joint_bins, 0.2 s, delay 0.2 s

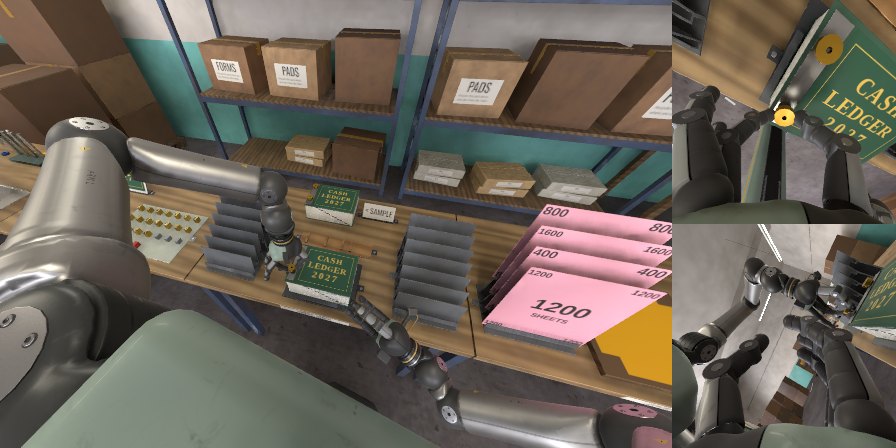R joints 45 29 -126 91 65 37 -143, 344 70 192, 14 90 41, 42 32 -85, 32, tips 0 -27 146, 23 9 146, 0 23 147, -23 23 147. L joints 100 61 -125 120 -65 -9 -88, 409 318 122, 0 0 -100, 59 -81 0, 19, tips 0 20 144, 23 -77 145, 0 -17 146, -23 -79 145. Torso joints 866. Base. Camera 126 34 750, 60 27 -75, 41 -91 0

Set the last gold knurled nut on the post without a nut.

128 128 128 127 128 128 128 64 128 128 128 128 128 128 128 128 128 128 128 128 117 130 138 126 125 124 125 8 128 128 128 128 128 128 128 128 128 128 128 128 129 128 128 128
